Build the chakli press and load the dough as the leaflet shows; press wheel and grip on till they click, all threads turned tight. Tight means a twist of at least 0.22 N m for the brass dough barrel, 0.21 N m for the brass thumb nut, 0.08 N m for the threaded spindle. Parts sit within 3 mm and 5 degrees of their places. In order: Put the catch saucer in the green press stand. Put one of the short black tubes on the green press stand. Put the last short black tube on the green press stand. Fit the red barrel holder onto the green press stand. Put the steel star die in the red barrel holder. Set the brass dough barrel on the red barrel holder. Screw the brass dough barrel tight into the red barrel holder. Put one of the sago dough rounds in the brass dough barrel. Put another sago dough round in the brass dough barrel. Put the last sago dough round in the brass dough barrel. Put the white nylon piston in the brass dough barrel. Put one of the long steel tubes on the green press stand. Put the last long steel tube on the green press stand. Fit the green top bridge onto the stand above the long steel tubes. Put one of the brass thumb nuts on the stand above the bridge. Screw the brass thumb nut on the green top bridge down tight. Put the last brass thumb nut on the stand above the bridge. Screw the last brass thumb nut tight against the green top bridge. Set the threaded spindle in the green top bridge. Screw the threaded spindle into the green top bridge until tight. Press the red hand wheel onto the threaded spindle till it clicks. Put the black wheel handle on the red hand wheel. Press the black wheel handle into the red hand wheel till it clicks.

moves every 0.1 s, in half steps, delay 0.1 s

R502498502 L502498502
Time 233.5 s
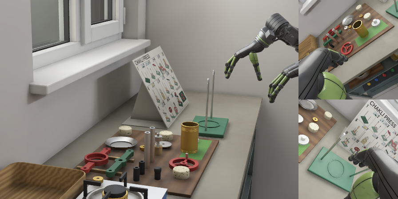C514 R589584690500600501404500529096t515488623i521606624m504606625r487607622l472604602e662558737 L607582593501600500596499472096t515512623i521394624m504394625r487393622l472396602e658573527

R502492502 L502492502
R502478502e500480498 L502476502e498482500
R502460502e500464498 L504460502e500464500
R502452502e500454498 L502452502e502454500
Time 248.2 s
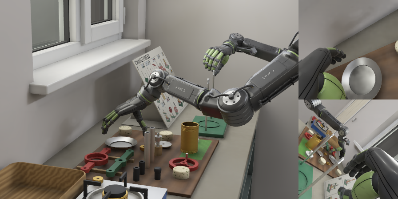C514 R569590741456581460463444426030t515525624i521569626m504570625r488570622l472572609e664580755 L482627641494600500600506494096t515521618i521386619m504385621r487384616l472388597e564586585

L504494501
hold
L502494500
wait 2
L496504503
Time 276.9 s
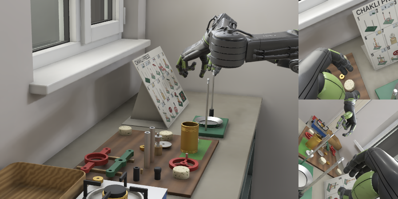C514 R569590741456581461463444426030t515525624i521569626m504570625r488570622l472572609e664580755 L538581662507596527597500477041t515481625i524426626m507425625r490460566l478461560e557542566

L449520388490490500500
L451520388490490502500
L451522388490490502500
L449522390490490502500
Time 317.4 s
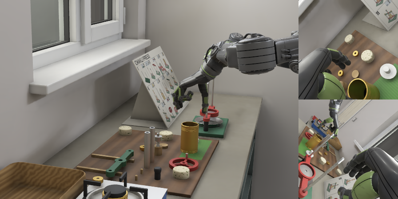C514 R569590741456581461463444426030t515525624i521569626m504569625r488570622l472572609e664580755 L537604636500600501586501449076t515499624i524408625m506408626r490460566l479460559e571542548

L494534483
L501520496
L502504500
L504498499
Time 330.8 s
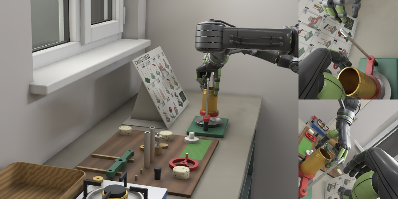C514 R569590741456581461463444426030t515525624i521569626m504569625r488570622l472572609e664580755 L562603705501600500553500415066t515494625i524413626m507413626r490460565l478462559e547541614

L500498498500396500500
L500498498500394500500e522512589
L501498496500394500500
L503500495500394498500e535488591
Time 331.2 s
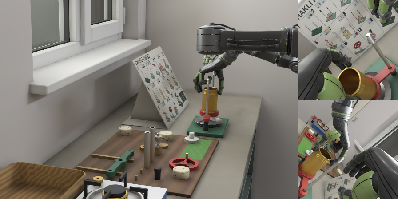C514 R569590741456581461463444426030t515525624i521569626m504569625r488570622l472572609e664580755 L561603705500600501597500476065t515493625i524413626m507413626r490460566l479461560e552544632

Re496500499 L503502495500394498500e540456588
Re498500498 L501496496500394500500e543450581
L503496495500404498500e542458567
L501496496500444498500
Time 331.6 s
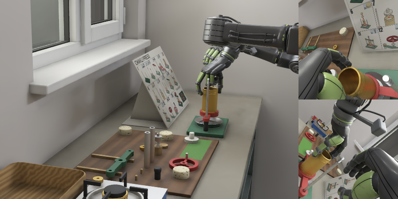C514 R569590741456581461463444426030t515525624i521569626m504569625r488570622l472572609e664580755 L561603704500600501590500544065t515493625i524413626m507413626r490460566l479461560e558537646

L499496496500482500500
L501498496
L502498498500500500500
hold
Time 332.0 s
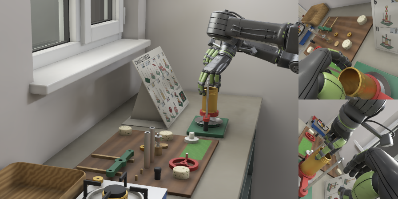C514 R569590741456581461463444426030t515525624i521569626m504569625r488570622l472572609e664581755 L561603704500600501576499565065t515493625i524413626m507413626r490460566l479461560e561535650

hold
Lt500496500i500504500m500505500
L500500498500502500500
L500500498500504500500i500504500m500505500
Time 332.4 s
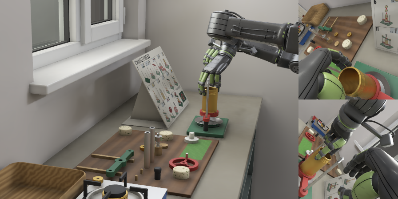C514 R569590741456581461463444426030t515525624i521569626m504569625r488570622l472572609e664581755 L561603704500600501576500565061t515491625i524415626m507415626r490460566l479461560e561535650

Lt500497500i500505500m500506500
L499498496500502500500t500497500i500505500m500506500
L499498496500510500500t500501500i500505500m500501500
L500498498500550500500i500501500m500501499
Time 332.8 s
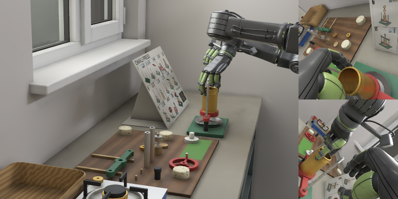C514 R569590741456581461463444426030t515525624i521569626m504569625r488570622l472572609e664581755 L561603704500600501577500563055t515490625i524420626m507420626r490460566l479461560e561535650

L500498500500594500500t500491499i499503499m500505498r500500499l500500499e474466452
L500498500500614500500t501481498i499507499m500510498r500500497l500500497
L502496500500618500500t501475496i499510498m500512497
L502496500500618500500t500476497i499510499r500500497l501500497e466480413
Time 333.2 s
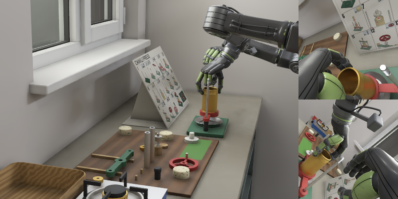C514 R569590741456581461463444426030t515525624i521569626m504569625r488570622l472572609e664581755 L561604705501600500600499499053t516489624i524422625m506421625r490460564l479461558e555529637

L500496500502618500500t499475496i499512498m500514497r500500497l501499497
L502496500502614500500e475490407
L502496498500610502500r500500497l500500498
L502496498500592502500r500499497l500500498e493486446
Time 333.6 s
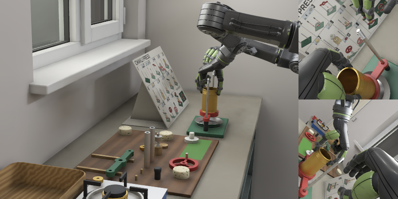C514 R569590741456581461463444426030t515525624i521569626m504569625r488570622l472572609e664581755 L562604705502600500572498431052t516488624i524422625m507421625r490460561l479460555e550526622

L500496498502572500500e500478469
L500498500502560498500
L500498500500556500500r500499498l500499498
L500496498500554500500
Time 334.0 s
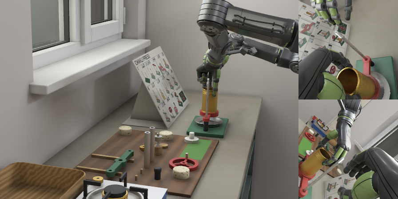C514 R569590741456581461463444426030t515525624i521569626m504569625r488570622l472572609e664580755 L562604705501600499521499402052t515488624i524423625m507421625r490459558l479460553e549522614

L500496500500552500500e492532491
L500498500500550500500i499511499r499499499l500499499e486566480
L504498497500552500500e487582486
L504496497500558500500e491590498
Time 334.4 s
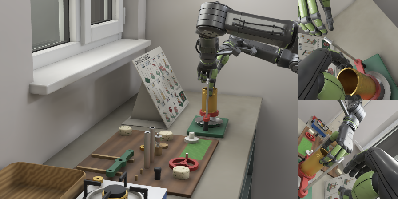C514 R569590741456581461463444426030t515525624i521569626m504569625r488570622l472572609e664581755 L562604705501600499483499402052t515489624i524423625m507421625r490458557l478459551e548528612

L502496498500572502500e499600516
L502498498500584502500e508590537
L504498497500598500500
L504498497500610500500
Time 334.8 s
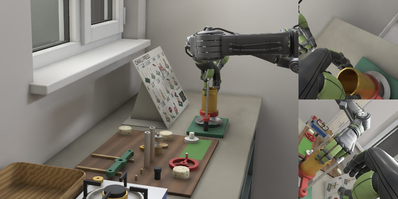C514 R569590741456581461463444426030t515525624i521569626m504569625r488570622l472572609e664580755 L562604705500600499436499423052t515489625i524423625m507421625r489458556l478458551e548547614

L504498497500586502500
L504496499500542502500
hold
hold
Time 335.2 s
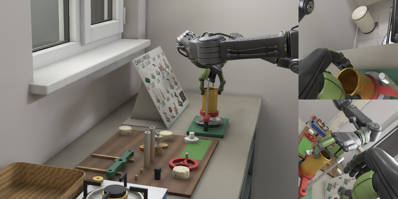C514 R569590741456581461463444426030t515525624i521569626m504569625r488570622l472572609e664580755 L563604704501600499405501470052t515489625i525423625m507421625r489458556l478458551e551551628

hold
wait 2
L502496502
hold
hold
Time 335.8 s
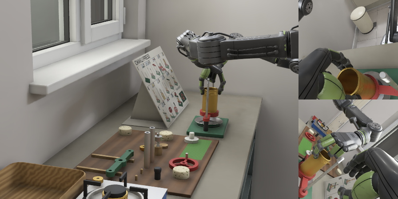C514 R569590741456581461463444426030t515525624i521569626m504569625r488570622l472572609e664581755 L563604705500600499404500471052t515489625i525423625m507421626r489458556l478458551e551551628

L500496502t500483498i499507499m499509498
L500496502500490500500t500495500i500502500m500503500e498494500
L500496502500454500500t500501500i500499500m500499500e488492462
L500496502500416502500t500503500i500496500m500496500
L500496500500400502500t499504500i500493500m500493500
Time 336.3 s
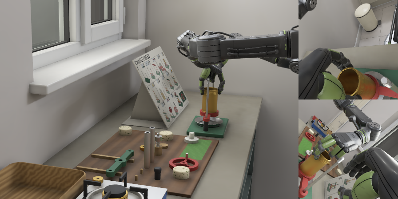C514 R569590741456581461463444426030t515525624i521569626m504569625r488570622l472572609e664581755 L562604705500600499414500450055t516491625i525422626m507420626r489458556l478458551e549550620

L500496500502400500500i499493500r500501504l500501501e487464433
L500498500502412500500t500499500i499496500m500497500l501502505
L500498500502424500500r501503504l500502504
L502498500502430498500r500501505l501502504e499460484
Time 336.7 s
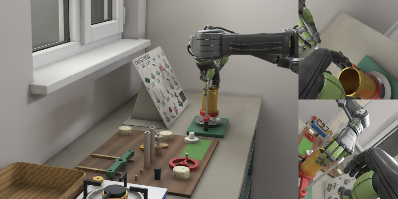C514 R569590741456581461463444426030t515525624i521569626m504569625r488570622l472572609e664581755 L562603705500600499459499409064t515494625i524415626m507415626r490459559l478460552e547544611

L502498500502432498500r500501505l501501505
L500498498500434500500r500499503
L500498498500436500500r500500502e500490512
L500498500500428500500r500500501
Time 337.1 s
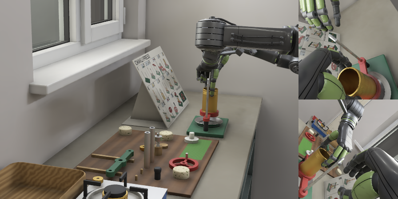C514 R569590741456581461463444426030t515525624i521569626m504569625r488570622l472572609e664580755 L562604705501600499514499401062t515492625i524415626m507415626r490460565l479461559e547536609

L500496500502416500500r500500501
L500500500502406500500e508514558
L500498500502398500500
L500498498500396500500e520508590
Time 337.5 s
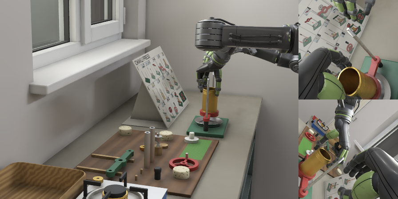C514 R568590741456581461463444426030t515525624i521569626m504569625r488570622l472572609e664580755 L562604705501600500563499423062t515492625i524415626m507415626r490460566l479461559e548538616

L500496498500394500500
L500498498500394500500
L501500496498394498500e534508587
Re496504499 L503500493498394498500e539482584
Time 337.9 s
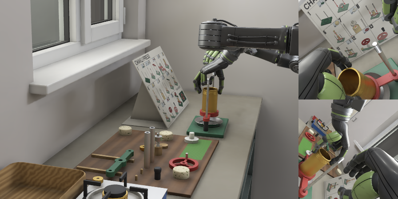C514 R569590741456581461463444426030t515525624i521569626m504569625r488570622l472572609e664580755 L561603705500600502599500490062t515492625i524415626m507415626r490460566l479461559e552542634

Re495502497 L503498495498394498500e544462579
L504496497500410500500e541458563
L504496497500450500500
L501496496
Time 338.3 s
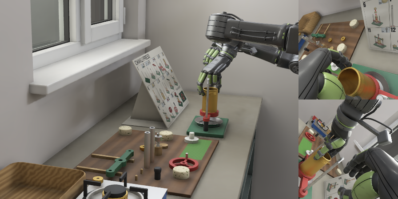C514 R569590741456581461463444426030t515525624i521569626m504569625r488570622l472572609e664581755 L561604705500600501580500560062t515492625i524415626m507415626r490460566l479461559e561535650

hold
hold
hold
hold
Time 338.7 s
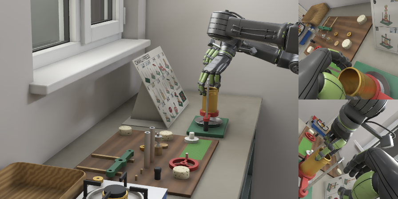C514 R569590741456581461463444426030t515525624i521569626m504569625r488570622l472572609e664581755 L561603705500600501576500565062t515492625i524415626m507415626r490460566l479461559e562535651

L500500498
L499500496
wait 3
Lt500496500i500505500m499505500
L501498496500502500500
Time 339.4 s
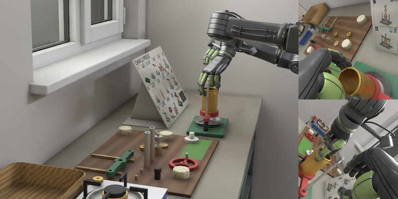C514 R569590741456581461463444426030t515525624i521569626m504569625r488570622l472572609e664581755 L561604705500600501576500565062t515492625i524415626m507415626r490460566l479461559e562535650

Lt500501500m500505500
L499496496500510500500i500505500m500506500
L499496496500552502500t499501500i500505500m500506500e487478478
L500498498500594502500i500505500m500501500
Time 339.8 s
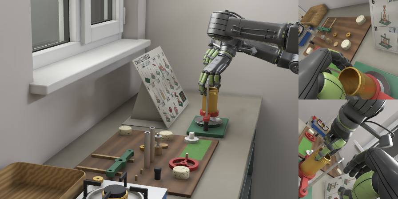C514 R569590741456581461463444426030t515525624i521569626m504569625r488570622l472572609e664581755 L561604705500600501578500562056t515492625i524420626m506421626r490460566l479461559e561535650

L502498500500614500500i500501500m500501500
L502498502500616500500t500490499i499504499m500505498r500500499l500499499e467470425
L502498500500618500500t501481498i499508498m500509497r500500497l500500498
L502498500498618500500t501475497i499512498m500512496l501500497e469486408
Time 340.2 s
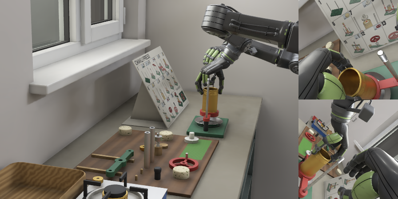C514 R569590741456581461463444426030t515525624i521569626m504569625r488570622l472572609e664581755 L561604705500600501599500490054t516492625i524423626m506422626r490460566l479461559e555528637

L502498500498618500500t500477497m500512497r500500497l501500497
L502498500500614500500t500475497i499513498m500514497r500500497e484488420
L502498498502592500500l500500498
L502498498500570500500r500500497l500500498e501478473
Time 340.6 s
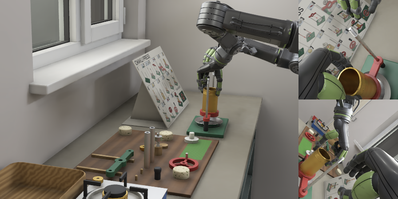C514 R569590741456581461463444426030t515525624i521569626m504569625r488570622l472572609e664581755 L562604705501600499555499417052t516490624i524424625m506423625r490460562l479461556e550525618

L502498498500560500500
L502498498500558500500r500499497l500499498e506476499
L500498498500554500500
L498498498500548500500e490536492
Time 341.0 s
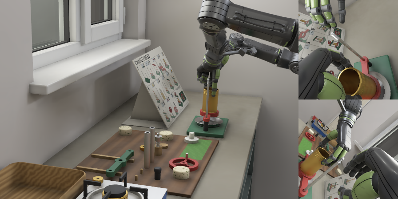C514 R569590741456581461463444426030t515525624i521569626m504569625r488570622l472572609e664581755 L562604705500600500509500400052t516490625i524424625m506423626r490460559l479461554e550520614

L500498498500546500500r500499498l500499499e482576481
L501498496500548500500e485588485
L501498496500556500500e491590496
Re494500499 L504498497498572500500r499499499l500499499e499598515
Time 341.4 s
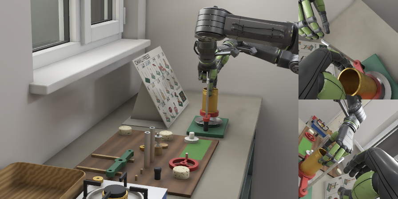C514 R569590741456581461463444426030t515525624i521569626m504569625r488570622l472572609e664581755 L562604705500600500473500404052t516490625i524424625m506423626r490458557l478459552e548532611

L503498495498584500500e506588540
L501500494500598500500
L501500494500610500500
L503498495500586500500
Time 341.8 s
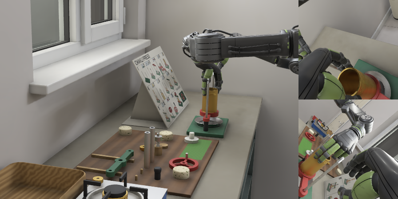C514 R569590741456581461463444426030t515525624i521569626m504569625r488570622l472572609e664581755 L562604705500600500417500445052t515490625i524424625m506423626r490458556l478458551e550550623

L503498495500540502500
L501498496500510502500
hold
Lt501477497i498512498m500513496r500499500
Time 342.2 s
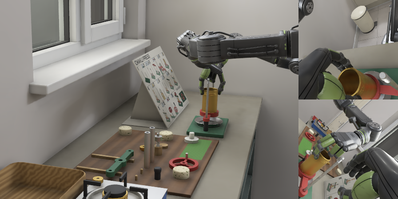C514 R569590741456581461463444426030t515525624i521569626m504569625r488570622l472572609e664581755 L563604705500600500405500470052t515490625i524424625m506423626r490458556l478458551e551550628

Lt500489499i499506499m500506498
L500498498498498500500t500501500i500499500m500499500r500501500
L500498498500470500500t500502500i500498500m500498500r500501500
L500498498500430502500t500504500i500496500m500496500e483490436
L500498498500406500500t501504500i500492500m500492500r500501502l500501502
